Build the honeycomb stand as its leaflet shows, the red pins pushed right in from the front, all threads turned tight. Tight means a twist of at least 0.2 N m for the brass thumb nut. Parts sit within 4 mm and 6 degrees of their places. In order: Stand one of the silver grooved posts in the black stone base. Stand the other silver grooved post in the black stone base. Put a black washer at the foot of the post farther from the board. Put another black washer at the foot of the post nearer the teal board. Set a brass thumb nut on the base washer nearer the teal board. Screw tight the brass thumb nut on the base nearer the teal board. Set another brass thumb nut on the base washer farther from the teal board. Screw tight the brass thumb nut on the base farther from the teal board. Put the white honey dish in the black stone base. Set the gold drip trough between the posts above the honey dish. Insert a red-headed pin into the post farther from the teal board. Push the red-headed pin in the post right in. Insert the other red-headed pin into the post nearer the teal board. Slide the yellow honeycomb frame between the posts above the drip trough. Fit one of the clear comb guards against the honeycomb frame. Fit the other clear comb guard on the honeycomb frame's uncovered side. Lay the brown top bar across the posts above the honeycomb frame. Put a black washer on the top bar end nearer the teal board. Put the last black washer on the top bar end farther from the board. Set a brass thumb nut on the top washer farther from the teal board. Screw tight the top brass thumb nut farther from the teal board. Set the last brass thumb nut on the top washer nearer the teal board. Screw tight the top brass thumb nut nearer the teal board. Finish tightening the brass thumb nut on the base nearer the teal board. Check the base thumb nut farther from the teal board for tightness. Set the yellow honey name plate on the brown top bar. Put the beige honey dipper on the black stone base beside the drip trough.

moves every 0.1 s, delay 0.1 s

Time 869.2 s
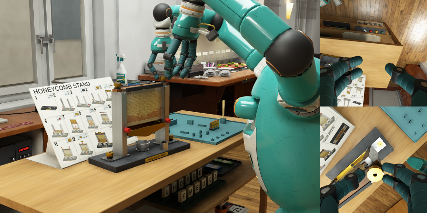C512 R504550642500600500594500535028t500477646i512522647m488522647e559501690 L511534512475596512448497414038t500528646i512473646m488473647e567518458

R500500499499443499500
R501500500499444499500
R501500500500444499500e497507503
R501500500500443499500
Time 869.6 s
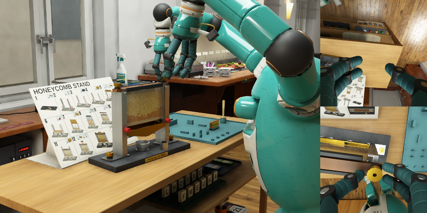C512 R504550642500600500534500594029t500476646i512522647m488522647e557505692 L511534512475596512448497415038t500528646i512473646m488473647e567518458

R501500499499443499500
R500500500499444499500e499505503
R500500501500444499500
R501499500500443500500
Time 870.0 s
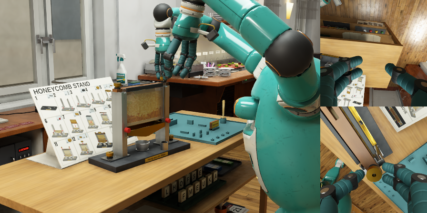C512 R504550642500600500461500592029t500476646i512522647m488522647e556507692 L511534512475596512448497415038t500528646i512473646m488473647e567518458

R501500500499443499500
R500501501499443499500
R500500500500443499500e497506501
R500500500500444499500t500504500i500496500m500496500
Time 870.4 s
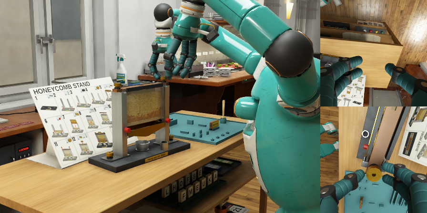C512 R505550642500600500404500529029t500476646i512522647m488522647e554511694 L511534512475596512448497415038t500528646i512473646m488473647e567518458

R500500500500444499500t500506500i500495500m500495500
R500501501500446499500t500503500i500498500m500498500
R499500501500465500500t500504499i500497499m500496499e499503501
R499500500500490500500t500508497i500494498m500493498
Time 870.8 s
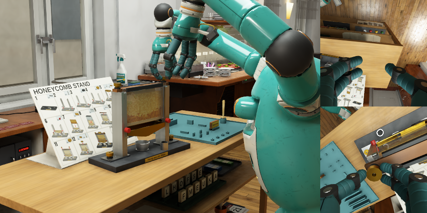C512 R505550642500600500414500449022t500480646i512519647m488519647e552515694 L511534512475596512448497415038t500528646i512473646m488473647e567518458

R500500499500519500500t500510496i500492497m500492497
R500500499500543500500i500493498m500493498
R500499499500554501500t500509497e505491499
R500499499500557501500
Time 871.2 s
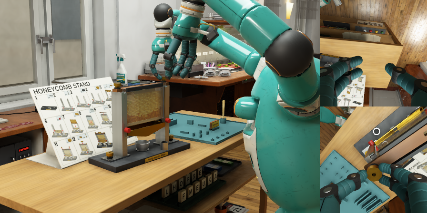C512 R505551642500600500401500488017t500482645i512516646m488515646e553514694 L511534512475596512448497415038t500528646i512473646m488473647e567518458

R500499499500557501500i500495499m500496499
R499499499500557501500t500507498e505490498
R499499499501557501500i500496499
R499499499501557501500t500506498m500497499
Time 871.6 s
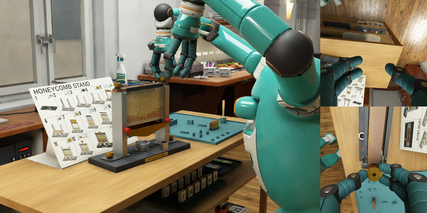C512 R505550642500600500427500568017t500482645i512516646m488516646e555510693 L511534512475596512448497415038t500528646i512473646m488473647e567518458

R498500499500557501500t500505498i500497499
R498500500500557501500t500504498m500498499e504491497
R499499500500556501500t500503499i500498499
R499499500501556501500
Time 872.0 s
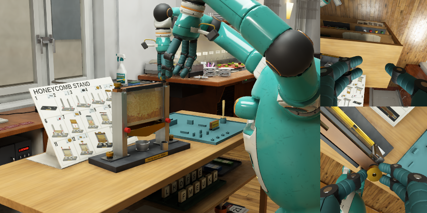C512 R504550641500600500514500599018t500482645i512517646m488517646e557505692 L511533512475596512448497415038t500528646i512473646m488473647e567518458

R499500500501557501500t500504499e503491497
R499500501500557501500
R499500501500557501500m500496499
R499499501501557501500e504490496
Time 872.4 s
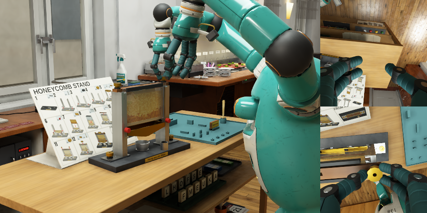C512 R504550641500600500585500553018t500482645i512517646m488517646e559502691 L511534512475596512448497415038t500528646i512473646m488473647e567518458

R500500501501557501500t500503499
R500500501500557501500e506489495 Le502499500
R500501501500556500500
R500500501501556501500
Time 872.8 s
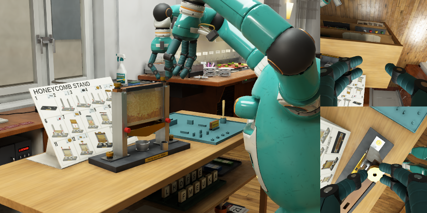C512 R504550642501600500596499471018t500482645i512517646m488517647e561498689 L511534512476596512448497415038t500528646i512473646m488473647e567517458

R500499501501557501500t500504499i500497500m500495499
R500500500500557501500t500503499i500497499e506489494
R500500500500557501500t500504499i500496499m500494498 Le499501500
R500500500501557501500t500503499i500497499m500496498
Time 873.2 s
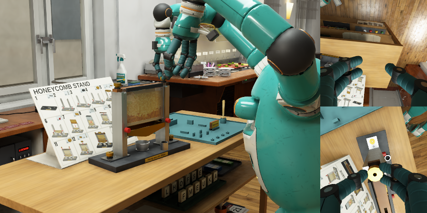C512 R504550642500600500540500408018t500482645i512517646m488517647e563494687 L511533512475596512448497415038t500528646i512473646m488473647e568517458

R500500501501557501500t500501500i500499500m500499500e506489492
R500499501501554501500t500499500i500501500m500501500
R500500500500535501500t500498500i500502500m500502500
R500500500500513500500t500497500i500504500m500504500
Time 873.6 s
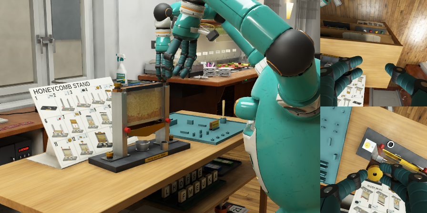C512 R504550642500600500472500404020t500481645i512518646m488518647e565490684 L511534512475596512448497415038t500528646i512473646m488473647e567518458

R500500501t500497500m500504500
Ri500503500
hold
Rm500501500
Rt500499500
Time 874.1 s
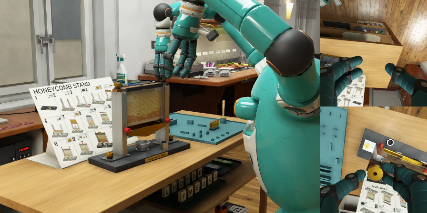C512 R504550642500600500467500406028t500478645i512522646m488522647e566490684 L511534512475596512448497415038t500528646i512473646m488473647e567518458

R501500500
Rt500499500
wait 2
R500501500500476500500
R499501499499452500500
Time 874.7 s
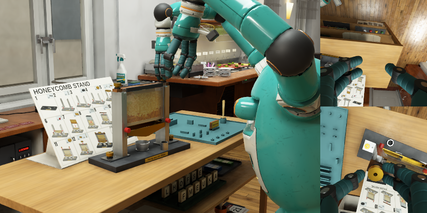C512 R505550642500600500467500406028t500477645i512522646m488522647e566490684 L511534512475596512448497415038t500528646i512473646m488473647e567518458

R499501500499444499500e494509506
R499500500500444499500
R499500499500444499500
R499501500500443499500
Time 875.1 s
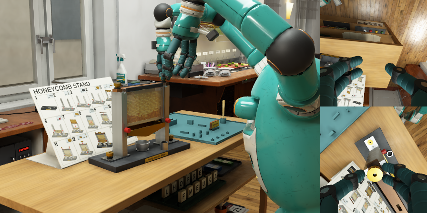C512 R504550642500600500543500410029t500477645i512522646m488522647e564494687 L511533512475596512448497415038t500528646i512473646m488473647e568517458

R499500500499443499500
R500500499500444499500e497507504
R500500499500443499500
R500500498500443499500
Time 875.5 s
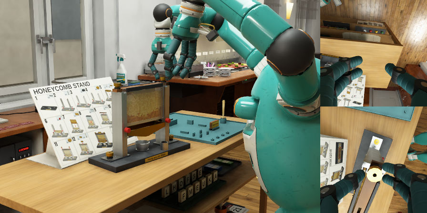C512 R504551642500600500599500485029t500477645i512522646m488522647e560499690 L511534512475596512448497415038t500528646i512473646m488473647e567517458

R500500499499444499500
R501500500499444499500e496507503
R500500500500443499500
R500500499500443499500
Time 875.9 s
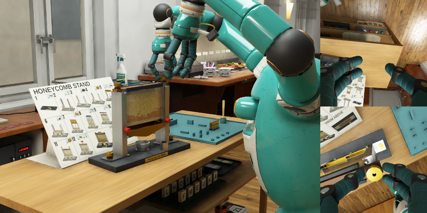C512 R504551641500600500583500556029t500477645i512522646m488522647e559502691 L511534512475596512448497415038t500528646i512473646m488473647e567517458

R500501499499443499500e497507503
R501500500499444499500
R501500500500444499500
R501501500500443499500
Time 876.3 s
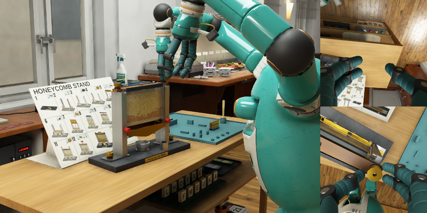C512 R505550641500600500500500600029t500477645i512522646m488522647e556507692 L511534512475596512448497415038t500528646i512473646m488473647e568517458

R501500500499443499500e497508503
R500500500499443499500
R500500501500444500500
R500501501500444499500e497507502
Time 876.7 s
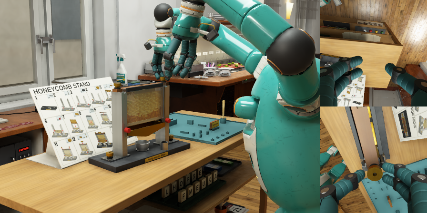C512 R505551641500600500424500565029t500477645i512522646m488522647e555511694 L511533512475596512448497415038t500528646i512473646m488473647e568517458

R500500501500443499500
R500499500500443499500t500504500i500496500m500495500
R500500500499443499500t500505500i500495500e497506501
R500500501499447499500
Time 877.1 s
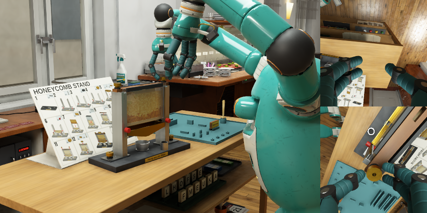C512 R505551642500600500400500496027t500477645i512522646m488522647e553513694 L511534512475596512448497415038t500528646i512473646m488473647e568517458

R500500501500468500500t500502499i500499499m500498499
R500500500500493500500t500505498i500497499m500496499
R500500499500522500500t500509497i500494498m500494498
R500500499500545500500t500510496i500493497m500493497
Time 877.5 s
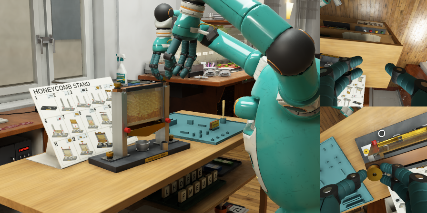C512 R505551642500600500411500454019t500481645i512518646m488517646e553514694 L511534512475596512448497415038t500528646i512473646m488473647e568517458

R500500499501555501500i500493498m500493497e504491498
R500499499501557501500t500510496i500492498m500492497
R500499499500557501500
R499500499500557501500e504491498
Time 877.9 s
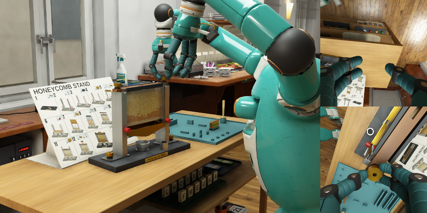C512 R505551642500600500403500523017t500483644i512517646m488516646e554512694 L511533512475596512448497415038t500528646i512473646m488473647e568517458

R500499499500556501500i500493498
R500499500500557501500
R499499500501557501500e504491497
R499499500501556501500t500509497i500494498m500493498
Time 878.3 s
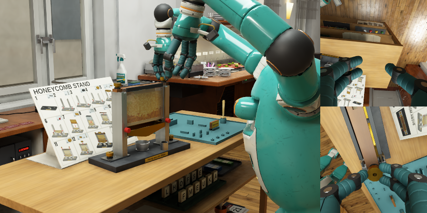C512 R505551641500600500464500593017t500483645i512517646m488516646e556507693 L511534512475596512448497415038t500528646i512473646m488473647e567517458

R499499500500557501500t500508497m500494498
R499500501500557501500e505491498
R500499501500557501500
R500499501501557501500
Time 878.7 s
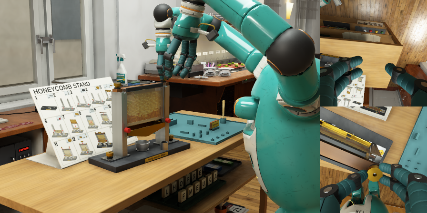C512 R504551641500600500547500588017t500482645i512517646m488516646e558504692 L511534512475596512448497415038t500528646i512473646m488473647e567517458

R500500501501556501500i500495498m500495498e504490496
R500499501500556501500 Le498502500
R500499501500557501500t500508498e506490496
R500500501500557500500
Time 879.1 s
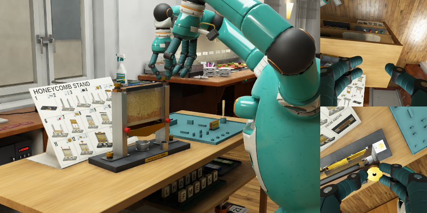C512 R504550641499600500595500533017t500482645i512517646m488516646e560501690 L511533512475596512448497415038t500528646i512473646m488473647e568517458

R501499501501557501500t500508497i500495498m500494498
R501500501501557501500m500494499e507490496
R501500501500557501500i500495499
R501500501500556501500t500507498m500495499
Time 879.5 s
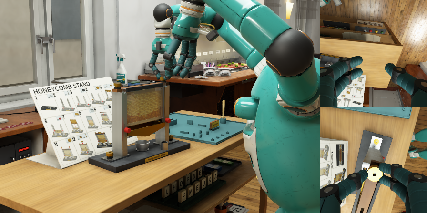C512 R504551642500600500586500449017t500482645i512517646m488516646e562497689 L511534512475596512448497415038t500528646i512473646m488473647e567518458

R501500501501556501500e507489494
R501500500501557500500t500505498i500496499m500496499
R502500500500557501500t500502499i500499499m500499499
R501500501500553501500t500499500i500501500m500501500
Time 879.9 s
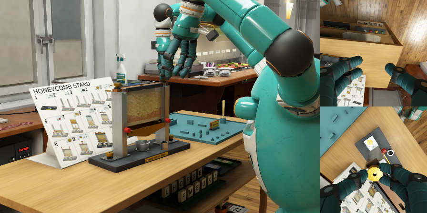C512 R504551642500600500506500400017t500482645i512517646m488516646e565492685 L511534512475596512448497415038t500528646i512473646m488473647e567518458

R501500501500533500500t500498500i500503500m500502500
Rt500497500i500503500m500503500
Rt500497500i500503500
R500500500500500500500m500502500
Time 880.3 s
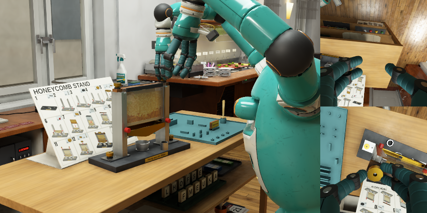C512 R505551642500600500467500406023t500480645i512520646m488520646e565490685 L511534512475596512448497415038t500528646i512473646m488473647e567518458

hold
R500500500500496500500t500499500m500502500
R499501500500478500500t500499500e498502501
R498502500500458500500t500499500i500501500
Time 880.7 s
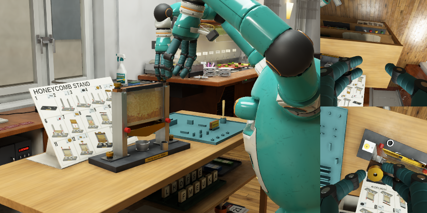C512 R505551642500600500474500404026t500478645i512521646m488521646e565491685 L511534512475596512448497415038t500528646i512473646m488473647e567518458

R498502499500449499500t500499500
R499502499500448499500
R499500499499448499500t500499500
R500499499499448499500e496507504
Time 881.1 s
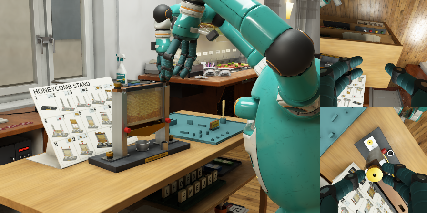C512 R504551642500600500547500412028t500477645i512522646m488522646e562495688 L511534512475596512448497415038t500528646i512473646m488473647e567518458

R500500499500448499500
R500500499500448499500
R500501499500448499500
R501500499499448499500e497507504
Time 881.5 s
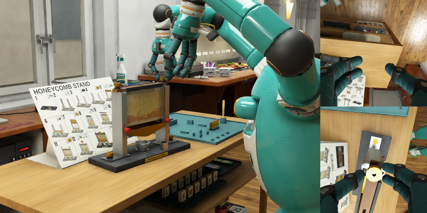C512 R504551641500600500596500472029t500476645i512522646m488522646e560499689 L511534512475596512448497415038t500528646i512473646m488473647e567518458

R501500500499448499500
R501500500499448499500
R501500499500448500500
R500500499500448500500e498505502
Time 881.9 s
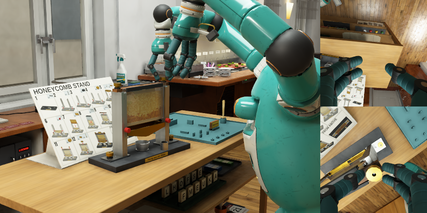C512 R504551641500600500588500548029t500476645i512522646m488522646e558503691 L511534512475596512448497415038t500528646i512473646m488473647e567518458

R501500500500447499500
R501499500500451499500t500504500i500497500m500496500
R500500501500470499500i500496500
Rt500504500m500495500
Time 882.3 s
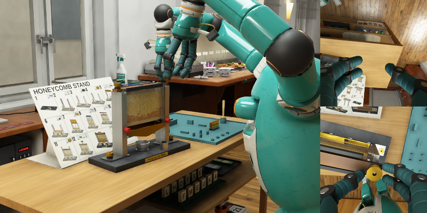C512 R505551641500600500533500594026t500478645i512521646m488521646e557505692 L511534512475596512448497415038t500528646i512473646m488473647e567518458

Rt500504500i500496500m500495500
R501500499499500500500t500499500i500496500m500495500
Rt500501500i500501500m500499500
R500500500500500500500t500510497i500493498m500494498
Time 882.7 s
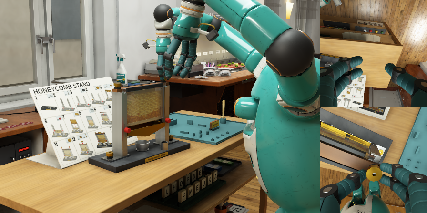C512 R505551641500600500529500596020t500481645i512519647m488516647e557505692 L511534512475596512448497415038t500528646i512473646m488473647e567518458

Rt500520491i500485494m500487494
R500500500500504500500t500523489i500482493m500484493
R500500500500522501500t500517493i500485495m500487495
R499499500500541501500t500517493i500484494m500487495e504491497
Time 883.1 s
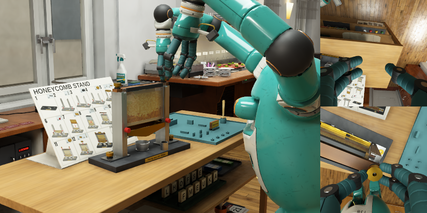C512 R505551641500600500531500595016t500483644i512518646m488514646e557505692 L511534512475596512448497415038t500528646i512473646m488473647e567518458

R499499500500550501500
R499500500501552501500
R499500501501553500500
R499499501500553501500e504492496
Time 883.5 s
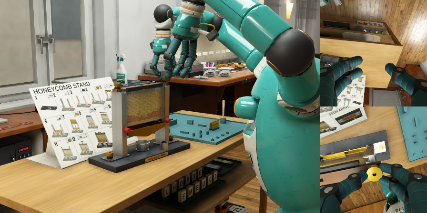C512 R504551641500600500585500553016t500483645i512517646m488514646e559502691 L511534512475596512448497415038t500528646i512473647m488473647e567518458

R499499501500552501500
R500499501500552501500e507489495
R500499501500553501500t500519492i500484494m500487495
R500499502501553501500t500518492i500485494
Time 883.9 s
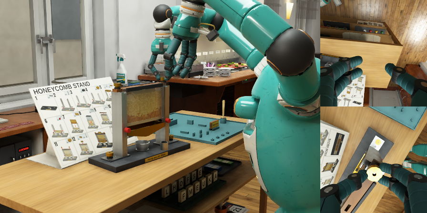C512 R504551641500600500594500466016t500483645i512517646m488514646e561497689 L511534512476596512448497415038t500528646i512473646m488473647e567518458

R500499502501552501500t500521490i500483493m500486494
R501499502501552501500t500519492i500484494m500486495
R501499502500552501500t500522490i500482493m500484494e506489494
R501499502500553501500t500524488i500480492m500482492
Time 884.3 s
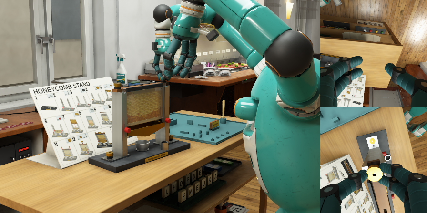C512 R504551642500600500551500414016t500483645i512517646m488514646e562495687 L511533512475596512448497415038t500528646i512473646m488473647e567518458

R502499501501553501500t500525487i500479491m500481491
R502500501501549500500t500524488m500481492
R502499501500531500500i500480492
R503499500i500479491m500485493
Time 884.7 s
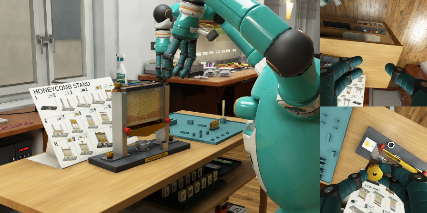C512 R503551642500600500471500404013t500484645i512518646m488511645e565491685 L510534512476596512448497415038t500528646i512473646m488473647e567518458

Rt500523489m500489495
hold
Rt500516493i500484494m500492497
Rt500506498i500494498m500497499
Rt500499500i500501500m500501500
Rt500498500i500502500m500502500
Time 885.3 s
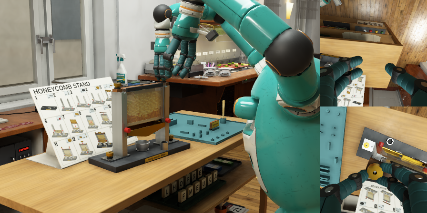C512 R504551642499600500467499406016t500483645i512519647m488512645e565491685 L510534512475596512448497415038t500528646i512473646m488473647e567518458

Rt500497500i500503500m500502500
Rt500496500i500503500m500503500
Ri500503500
Rt500498500i500502500m500502499
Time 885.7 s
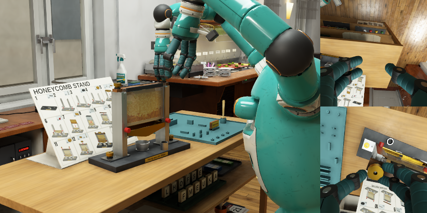C512 R504551642500600500466500406022t500480645i512522647m488515645e565490685 L510534512475596512448497415038t500528646i512473646m488473647e567518458

Ri500499500
hold
R501500499500495500500
R501500499500475499500
R501501499500453499500e495507504
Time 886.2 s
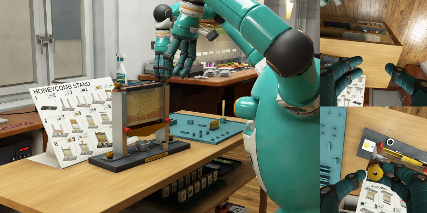C512 R504551642499600500469500405024t500478645i512522647m488517645e565491685 L511534512475596512448497415038t500528646i512473646m488473647e567518458

R500501499500443499500
R499500499500441499500m500498500
R499500499499442499500
R500500500499446499500t500503500i500496500m500504501e496508505
